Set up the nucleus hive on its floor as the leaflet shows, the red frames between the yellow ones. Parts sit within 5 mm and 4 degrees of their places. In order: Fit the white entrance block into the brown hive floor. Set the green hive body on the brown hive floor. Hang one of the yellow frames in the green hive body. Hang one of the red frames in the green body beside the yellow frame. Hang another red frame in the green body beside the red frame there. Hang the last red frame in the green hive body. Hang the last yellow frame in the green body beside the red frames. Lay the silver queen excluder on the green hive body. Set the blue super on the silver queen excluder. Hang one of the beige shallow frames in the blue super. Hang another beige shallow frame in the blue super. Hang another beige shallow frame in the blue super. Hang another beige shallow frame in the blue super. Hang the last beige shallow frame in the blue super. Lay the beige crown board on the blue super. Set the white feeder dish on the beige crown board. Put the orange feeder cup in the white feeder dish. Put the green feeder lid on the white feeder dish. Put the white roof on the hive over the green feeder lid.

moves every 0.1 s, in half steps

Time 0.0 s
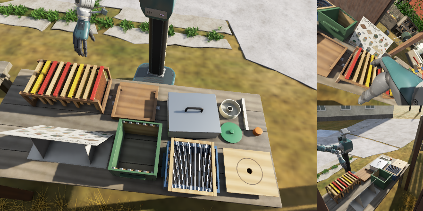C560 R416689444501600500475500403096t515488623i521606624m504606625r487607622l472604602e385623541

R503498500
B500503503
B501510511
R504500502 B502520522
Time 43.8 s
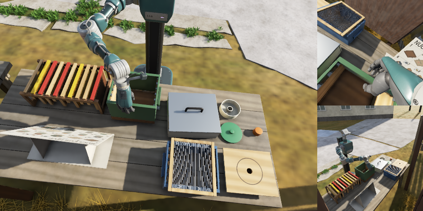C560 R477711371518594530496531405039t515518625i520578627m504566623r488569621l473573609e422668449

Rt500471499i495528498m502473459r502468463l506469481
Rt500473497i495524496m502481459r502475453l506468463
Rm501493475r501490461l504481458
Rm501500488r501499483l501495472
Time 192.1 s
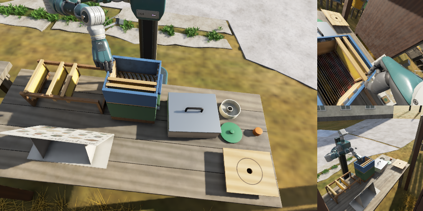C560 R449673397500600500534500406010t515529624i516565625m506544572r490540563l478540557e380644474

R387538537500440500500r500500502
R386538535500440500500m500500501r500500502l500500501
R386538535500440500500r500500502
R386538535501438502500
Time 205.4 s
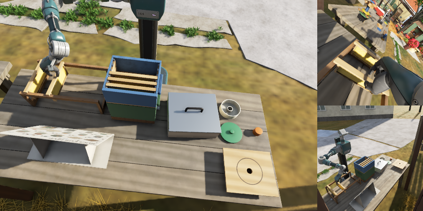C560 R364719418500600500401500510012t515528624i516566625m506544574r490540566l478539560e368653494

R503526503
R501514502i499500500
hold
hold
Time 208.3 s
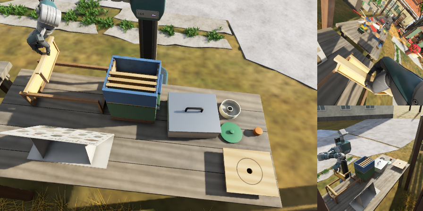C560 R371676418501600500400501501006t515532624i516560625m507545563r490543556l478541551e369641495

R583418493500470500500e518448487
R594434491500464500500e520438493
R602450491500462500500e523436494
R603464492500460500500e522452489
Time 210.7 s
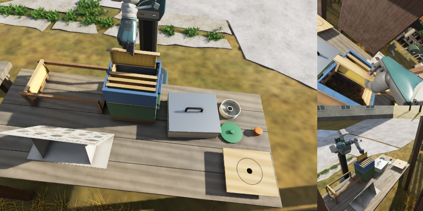C560 R478656407500600500491500400006t515532624i516560625m507545563r490543556l478541551e404616464

R501498502
hold
hold
hold
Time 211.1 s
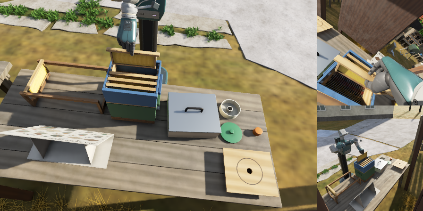C560 R478656406501600500490500400006t515532624i516560625m507545563r490543556l478541551e404616464

hold
R503524503
R503552503e494518492
R501584502e490530488
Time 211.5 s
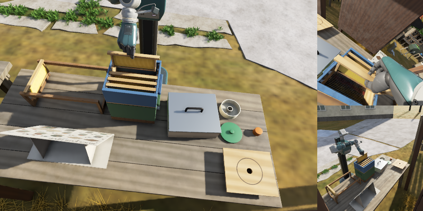C560 R478662406501600500490500400006t515532624i516560625m507545563r490543556l478541551e403618463

R501598502e492538484
R503598503e493540482
R503582503t500511497
R503556503
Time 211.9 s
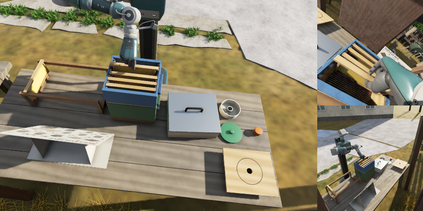C560 R478679406501600500490500400006t515532624i516560625m507545563r490543556l478541551e402625460

R503536503
R503516503
hold
hold
R503500500500504500500
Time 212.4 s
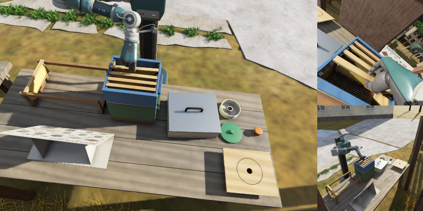C560 R478684407501600500490500400005t514532624i516560625m507545563r490543556l478541551e402628459

R502500499500508500500
R503504500
R503508500
R503506503
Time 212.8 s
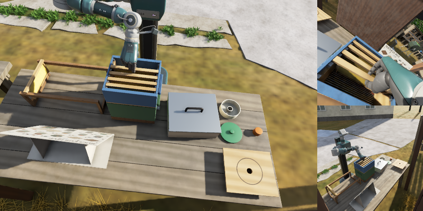C560 R478685406501600500487500401005t514532624i516560625m507545563r490543556l478541551e402628458

hold
hold
hold
Rt501506499i501495499
Rt500499500i500499500
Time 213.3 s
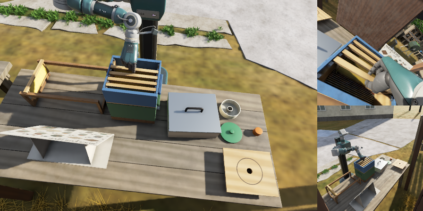C560 R478686406501600500487500401006t514532624i516561625m507545563r490543556l478541551e402628458

Ri500501500
Rt500498500i500501500
Rt500498500i500502500
hold
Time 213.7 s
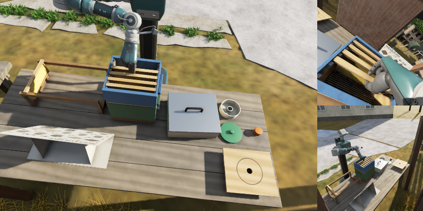C560 R478686406501600500487500401010t514529624i516563626m507545563r490543556l478541551e402628458

Rt500499500
Ri500502500m500498503r500498504l500500503
R501484502t501500500m500497505r500499504l500499503
R501458502m500500506r500498507l501498506
R484430503500506500500m500500505e492468522
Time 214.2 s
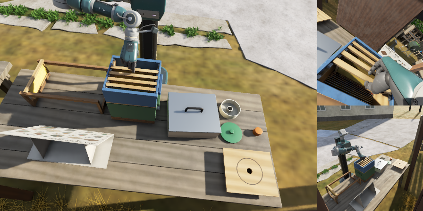C560 R478682406501600500487500401010t515529624i516565626m507543567r490541560l478540554e402627459

R457414508500514500500r500499505l500500503e477462538
R421430511500524500500r500500502l500500502e455478548
R389476514500532500500m499500502r500500502l500500502e437504553
R371518514501538502500e427524556
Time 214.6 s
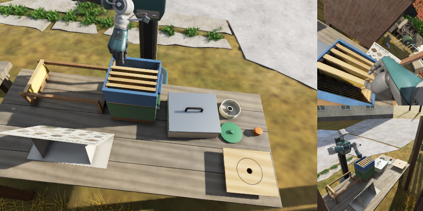C560 R464670408502600500472500404010t515529624i516565626m507543570r490540565l478540558e394622468

R367538515501538502500m500500502r500500501e431532558
R371542517501540502500m500500502e435538557
R374542517500540503500i499500500m500500502e441538557
R374542517500542503500e447538558
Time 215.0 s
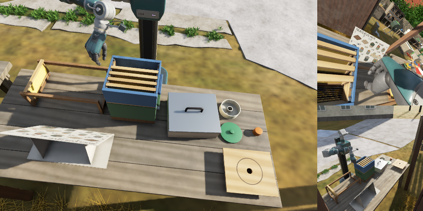C560 R436678411501600500447501416010t515529624i516565626m506543573r490540566l478539559e381629480

R372540516501542502500m500501501e451540559
R371540517500542500500m500501501e458544556
R371540514500542500500e462542555
R369542515500542503500e468536553
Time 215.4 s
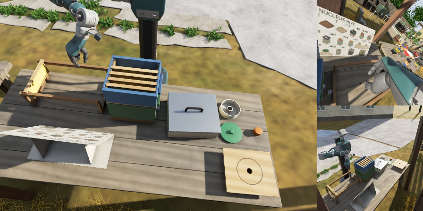C560 R409686413502600500424501435011t515529624i515565626m506544574r490540566l478539559e371638492

R372542516500542503500e474534547
R372540516500542503500e478534545
R372540516500542500500e484528537
R371540517500542500500
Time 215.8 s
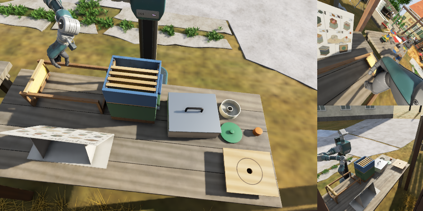C560 R383695416501600500408501460011t515529624i515565626m506544574r490540566l478539559e367644501

R371540517498540501500
R371540517500540503500
R372540516501540502500
R374540514501538502500e501508494
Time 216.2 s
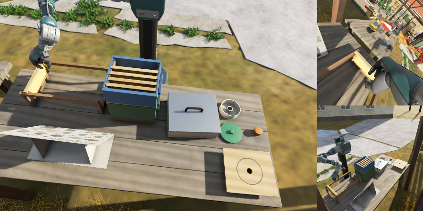C560 R359703419501600500401501484011t515529624i515565626m506544574r490540566l478539559e365649505

R377540515500536503500e503504487
R400542511498530501500
R438546507498518501500
R474538503498508501500
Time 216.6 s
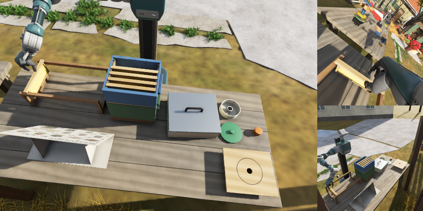C560 R336712421502600500400502508011t515529624i515565626m506544574r490540566l478539559e366650502

R496518501
hold
hold
hold
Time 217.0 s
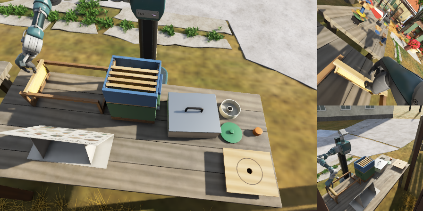C560 R334716421501600499400501510011t515529624i515565626m506544574r490540566l478539559e366651501

R504514502t500498500i500501500
R504528502
R504534502
R503526500
